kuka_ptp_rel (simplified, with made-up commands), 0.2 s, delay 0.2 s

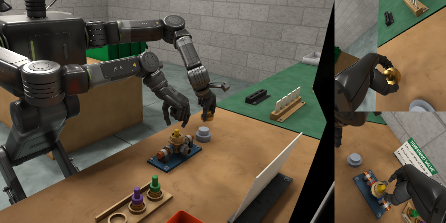R joints 85 -6 -87 76 51 -70 60, 491 197 135, -2 2 -100, 89 46 -1, 22, tips 15 21 124, 16 71 126, 7 45 67, -10 42 58, -22 41 52. L joints 101 58 -123 93 69 -93 142, 440 469 56, 0 0 -100, 24 -97 0, 46, tips 15 -13 124, 24 -74 125, 7 -75 126, -10 -43 56, -22 -42 51. Torso joints 287. Base. Camera 1042 -486 563, -60 69 -40, 75 66 2

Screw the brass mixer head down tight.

R: PTP_REL {A1 -3.05, A2 7.93, A3 0.92, A4 10.83, A5 -8.28, A6 -2.90, A7 15.69}
R: GRIP(44.6)
R: SET_thumb({thumb_x -0.1, thumb_y 1.1, thumb_z 0.0})
R: SET_middle({middle_x 0.8, middle_y -0.8, middle_z 2.1})
R: SET_ring({ring_x 0.1, ring_y 0.2, ring_z 0.6})
R: SET_little({little_x -0.5, little_y -0.8, little_z 0.9})
L: PTP_REL {A1 4.15, A2 -1.43, A3 0.75, A4 1.70, A5 3.14, A6 -4.31, A7 0.53}
L: GRIP(31.1)
SET_torso({t1 -1.3})
